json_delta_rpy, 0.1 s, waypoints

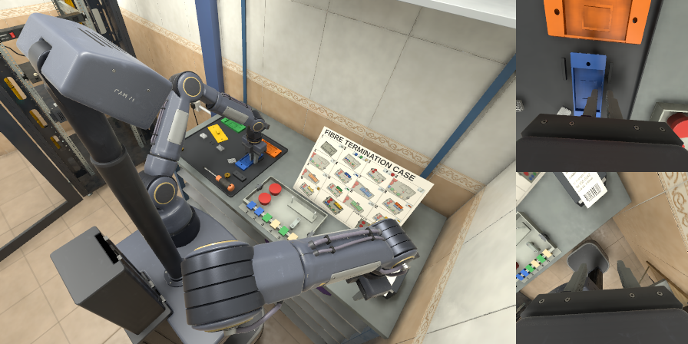R 243 -400 253, 0 0 -100, -50 -86 -1, 56. L 524 210 31, -1 0 -100, 2 -100 0, 15. Base. Camera -74 -364 902, 48 44 -76, 69 -72 2

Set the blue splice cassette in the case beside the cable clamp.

{"right": {"position": {"x": -0.4, "y": 0.7, "z": 0.0}}, "left": {"position": {"x": 0.0, "y": 0.4, "z": -7.9}, "rotation": {"roll": 0.0, "pitch": -0.6, "yaw": 0.4}, "grip": 0.00}}
